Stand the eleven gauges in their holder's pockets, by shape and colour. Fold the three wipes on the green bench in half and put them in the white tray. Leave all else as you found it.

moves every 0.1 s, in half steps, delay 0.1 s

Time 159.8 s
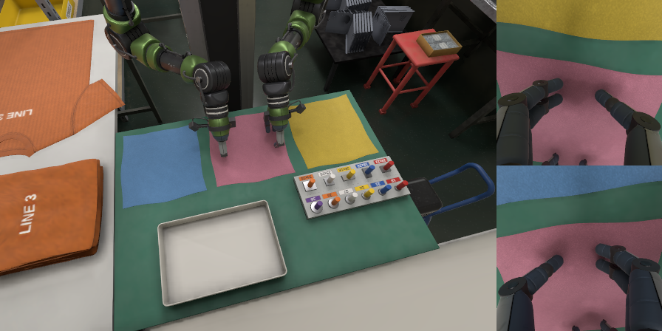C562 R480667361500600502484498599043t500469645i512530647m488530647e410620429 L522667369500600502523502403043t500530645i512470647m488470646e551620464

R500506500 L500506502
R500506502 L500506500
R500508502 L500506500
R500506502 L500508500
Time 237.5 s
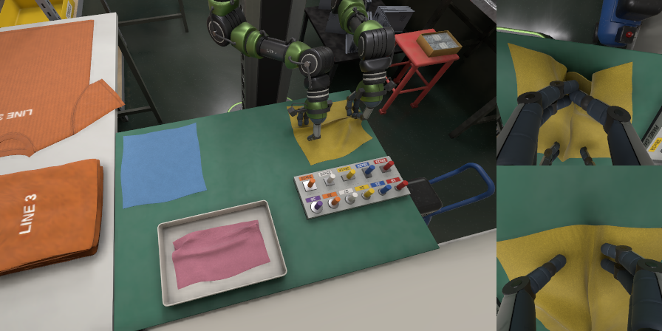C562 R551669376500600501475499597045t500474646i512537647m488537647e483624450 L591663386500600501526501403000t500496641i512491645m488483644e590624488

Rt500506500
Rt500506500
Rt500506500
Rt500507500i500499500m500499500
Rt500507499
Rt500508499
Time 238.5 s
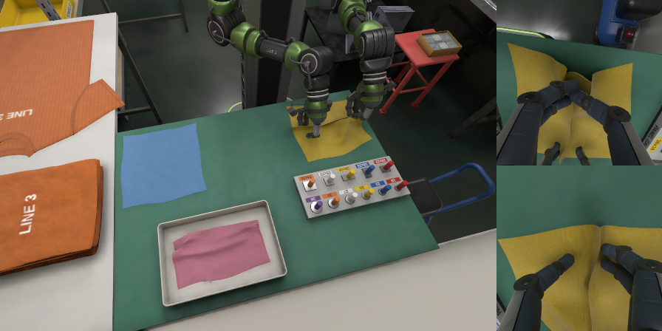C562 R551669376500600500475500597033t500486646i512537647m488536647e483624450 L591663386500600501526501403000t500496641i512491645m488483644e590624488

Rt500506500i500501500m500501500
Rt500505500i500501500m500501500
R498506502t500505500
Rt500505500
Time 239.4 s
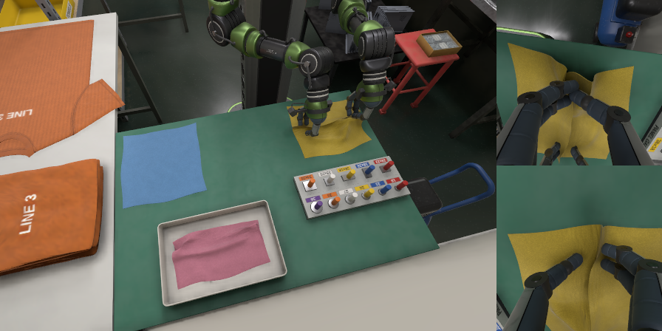C562 R551669376500600500475500597021t500498645i512536646m488535646e483624450 L591663386500600501526501403000t500496641i512491645m488483644e590624488

Ri500488498m500488498
R500504498t500506497
Rt500503499i500492499m500491499
Rt500503500m500491499
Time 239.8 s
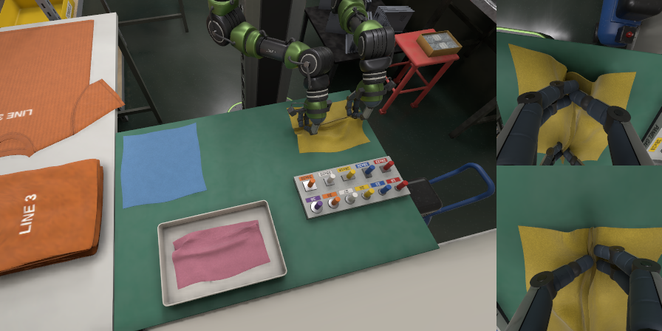C562 R551670376500600501475499597000t500509638i512526645m488528645e483624450 L591663387500600501526501403000t500496641i512491645m488483644e590624488

Ri500495500
Ri500494499m500492499
Rm500492499
Ri500493499m500492499
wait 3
R498500500 L500496502
R498494498 L500490502
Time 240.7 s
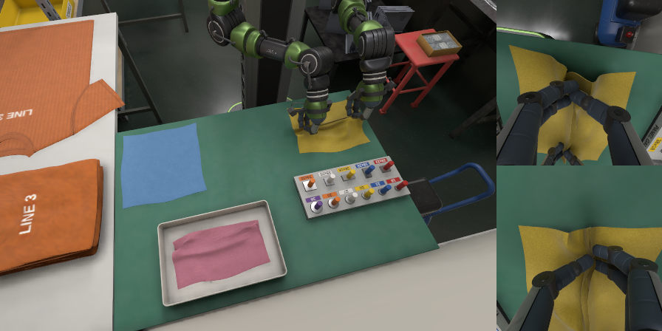C562 R551669376500600501475499597000t500510640i512525645m488526645e483624450 L591663386500600501526501403000t500496641i512491645m488483644e590624488

R498482498 L498480502
R498468500m500493498 L498468502
R498454500i500494499 L498458502m500504499
R498444502m500493499 L500450502
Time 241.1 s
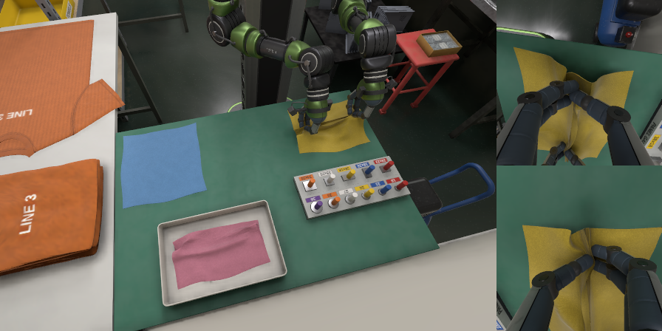C562 R551668376500600500475500597000t500509640i512524645m488524645e483624450 L591661386500600501526501403000t500496641i512491645m488483644e590624487

R500438500 L500444502
R500436500i500494498 L500442502
R500434500m500493498 L500440502
R498434500i500494498 L500440502
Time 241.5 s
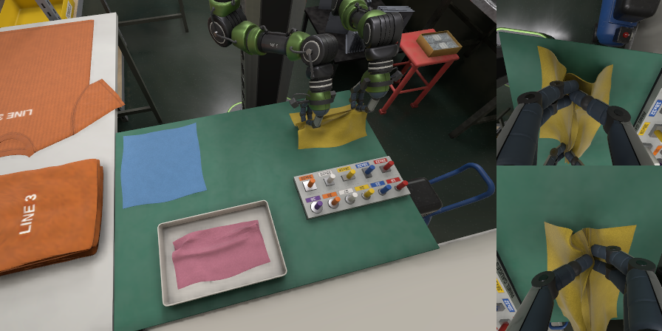C562 R551659376500600500475500597000t500509640i512523646m488523646e485624449 L591653387500600500526500403000t500496641i512491645m488483645e590624485

R498434500 L500438500
R498434498500502500500 L500438500
R501434492 L500440494500498500500
R501436486 L501442488
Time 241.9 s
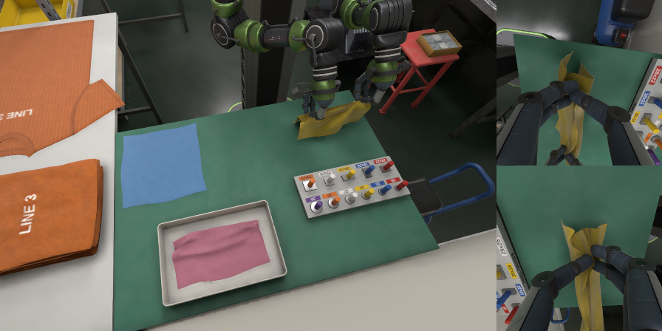C562 R551647375500600500476500597000t500509640i512523645m488523646e488624446 L591642386500600500526500403000t500496641i512491645m488483645e590624480

R504438478 L504444478
R504442470500502502500 L506448472
R507448464 L507452466
R507452462 L507458464500498500500
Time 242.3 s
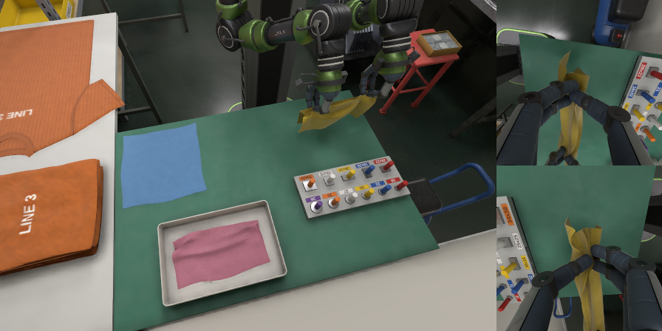C562 R551638371500600500477500597000t500509640i512523645m488523646e494623440 L592634383500600500527500404000t500496641i512491645m488483645e590624471

R507458464 L507464466
R507464468 L506468470
R506472476 L504474478
R503480484498500500500 L503482484
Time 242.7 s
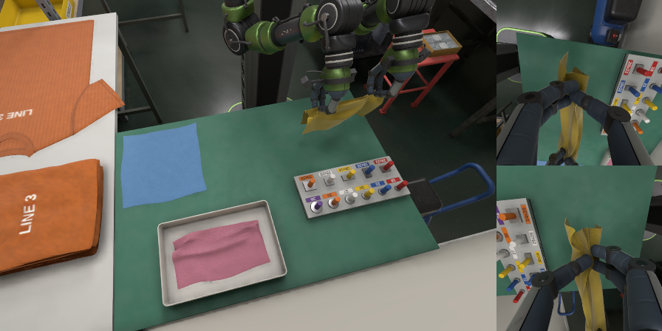C562 R553631366499600500477500597000t500509640i512523645m488523646e498622435 L593628377500600500528501404000t500496641i512491645m488483645e590623463

R501488490 L501490492
hold
hold
hold
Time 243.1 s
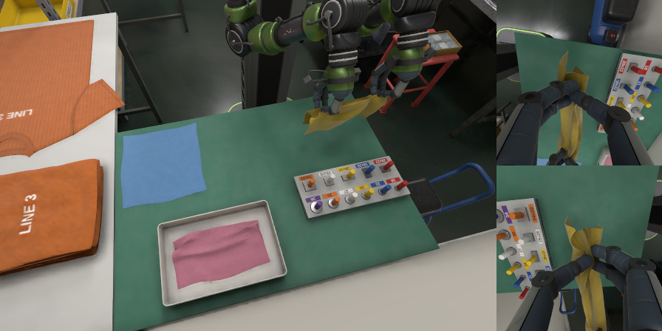C562 R553630364499600499477501597000t500509640i512523645m488523646e499621433 L594627376500600500528501404000t500496641i512491645m488483645e590623461

hold
hold
hold
hold
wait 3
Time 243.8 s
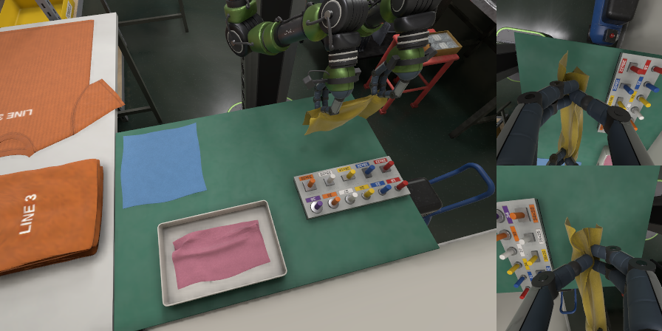C562 R553630364499600499477501597000t500509640i512523645m488523646e499621433 L594626376500600500528500404000t500496641i512491645m488483645e590623461

hold
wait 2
B500497500
B500490500
B500480500
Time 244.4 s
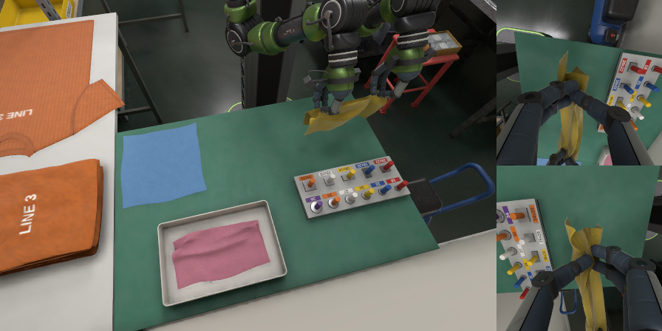C562 R553630364499600499477501597000t500509640i512523645m488523646e499621433 L593627376500600500528500404000t500496641i512491645m488483645e589623461

B500470500
B500462500
B501454501
B501447501
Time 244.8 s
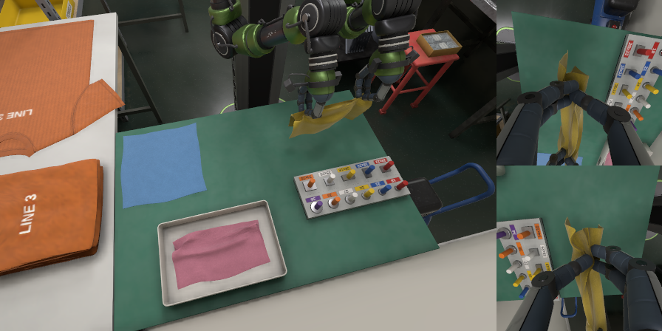C562 R539630360499600499477501597000t500509640i512523645m488523646e487621431 L579626372500600500528500404000t500496641i512491645m488483645e578623458

R500498502 B501441501
B500437500
B500433500
B500431500
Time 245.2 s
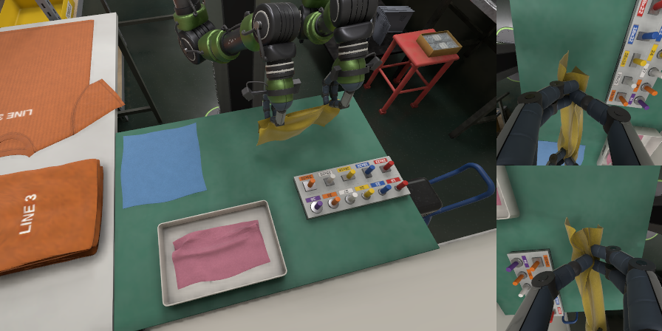C562 R511630354499600499477501597000t500509640i512523645m488523646e456621423 L551627365500600500528500404000t500496641i512491645m488483645e547623451

B501430501
B501431501
B501433501
B501436500
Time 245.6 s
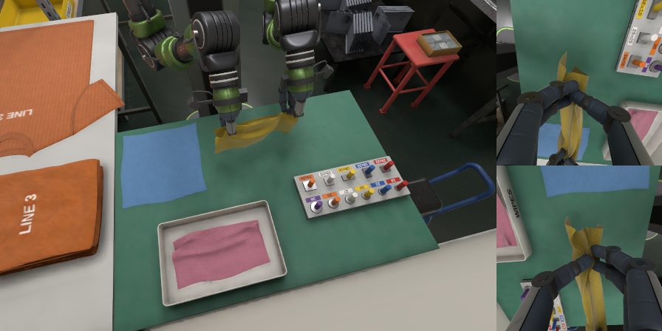C562 R485629347500600499477501597000t500509640i512523645m488523646e435621418 L525626359500600500528500404000t500496641i512491645m488483645e525623445

B500440500
B500446500
B500453501
B501460501
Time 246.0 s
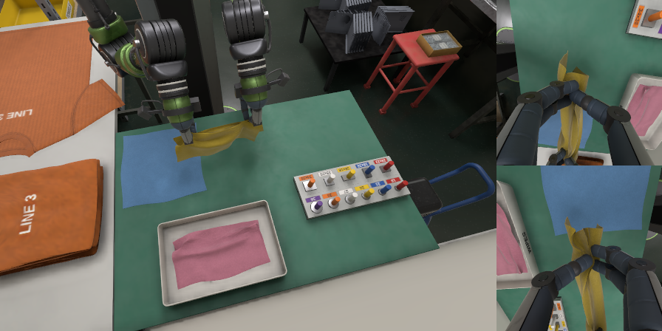C562 R460629341500600499477501597000t500509640i512523645m488523646e409621412 L501626353500600500528500404000t500496641i512491645m488483645e500623439

B500468500
B500478500
B500488500
hold
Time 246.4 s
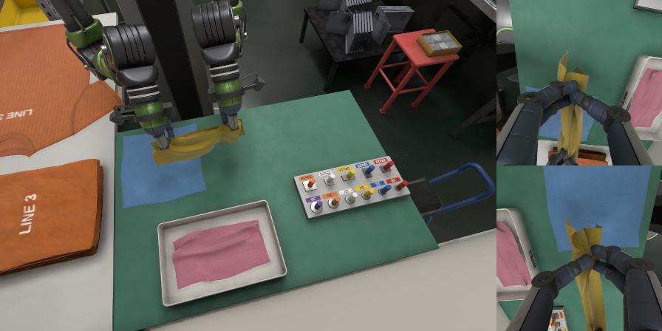C562 R449630338500600499476501597000t500509640i512523645m488523646e396621408 L489626350500600501528500404000t500496641i512491645m488483645e486623436

hold
hold
hold
hold
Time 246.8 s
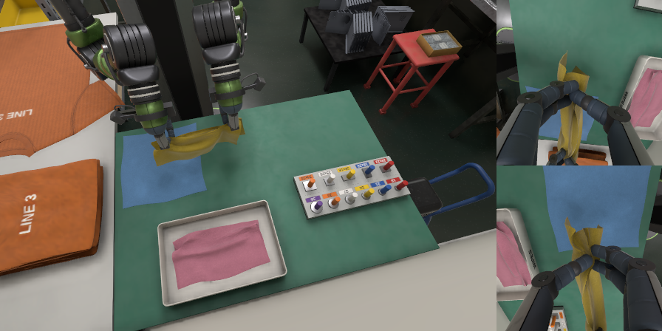C562 R449629339499600499476501597000t500509640i512523645m488523646e395621408 L490627351500600500528500404000t500496641i512491645m488483645e485623436

hold
hold
hold
hold
